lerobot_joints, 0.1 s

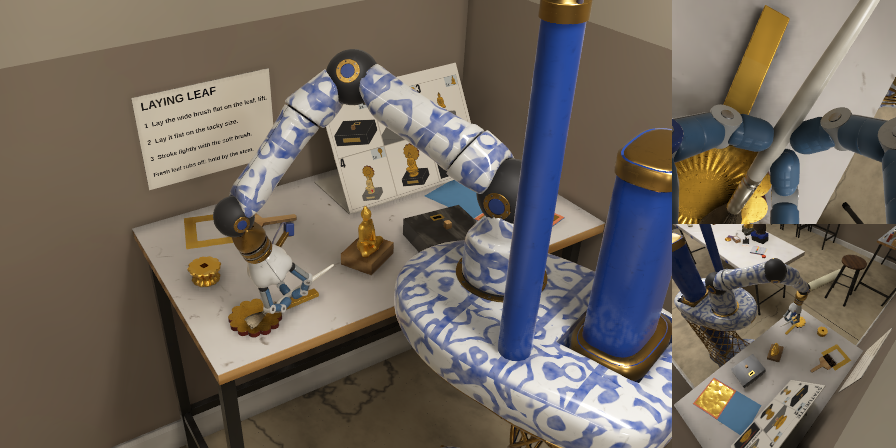R joints -6 60 41 98 -54 67 -88, 420 185 843, -13 -38 -92, -95 30 0, 11, tips 0 -16 132, 11 7 131, -11 7 131. Torso joints 589. Base. Camera -441 933 1763, 58 -60 -55, -73 -69 -3
{"j1.pos": -5.8, "j2.pos": 60.3, "j3.pos": 41.3, "j4.pos": 98.5, "j5.pos": -53.8, "j6.pos": 67.4, "j7.pos": -87.7, "grip.pos": 8, "thumb_x.pos": 0.0, "thumb_y.pos": -15.7, "thumb_z.pos": 131.7, "index_x.pos": 10.7, "index_y.pos": 6.5, "index_z.pos": 131.4, "middle_x.pos": -10.7, "middle_y.pos": 6.8, "middle_z.pos": 131.0, "t1.pos": 589.4, "forward.pos": 0.0, "left.pos": 0.0, "turn_left.pos": 0.0}

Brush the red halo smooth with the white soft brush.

{"j1.pos": -4.8, "j2.pos": 61.7, "j3.pos": 40.5, "j4.pos": 93.8, "j5.pos": -54.0, "j6.pos": 69.0, "j7.pos": -92.1, "grip.pos": 0, "thumb_x.pos": 0.0, "thumb_y.pos": -8.8, "thumb_z.pos": 127.1, "index_x.pos": 10.0, "index_y.pos": 1.5, "index_z.pos": 129.4, "middle_x.pos": -11.3, "middle_y.pos": 1.9, "middle_z.pos": 130.0, "t1.pos": 589.4, "forward.pos": -0.1, "left.pos": 0.0, "turn_left.pos": 0.0}
